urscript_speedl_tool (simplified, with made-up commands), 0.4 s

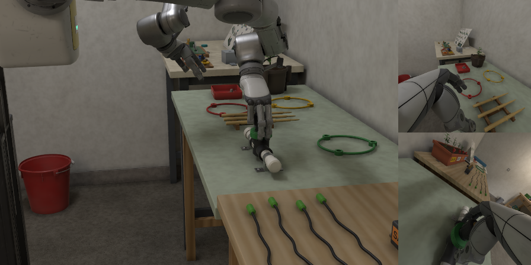R 156 421 1345, 0 100 0, 7 0 -100, 65, tips 12 10 134, 26 91 136, 7 91 135, -11 43 71. L -1 322 1640, 61 79 2, 3 0 -100, 74, tips 11 -6 134, 26 -96 135, 7 -96 135, -11 -43 71. Camera 500, -1 30 95, 100 2 0

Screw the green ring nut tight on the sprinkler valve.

right: speedl(in_tool([0.002, -0.001, -0.001, 0.01, 0.00, -2.09]), a=5)
right: rq_move(96)
right: set_thumb([0.000, 0.000, 0.000])
right: set_index([0.000, 0.000, 0.000])
right: set_middle([0.000, 0.000, 0.000])
right: set_ring([0.000, 0.000, 0.000])
left: speedl(in_tool([0.000, 0.000, 0.000, 0.00, 0.00, 0.00]), a=5)
left: rq_move(71)
left: set_thumb([0.000, 0.000, 0.000])
left: set_index([0.000, 0.000, 0.000])
left: set_middle([0.000, 0.000, 0.000])
left: set_ring([0.000, 0.000, 0.000])
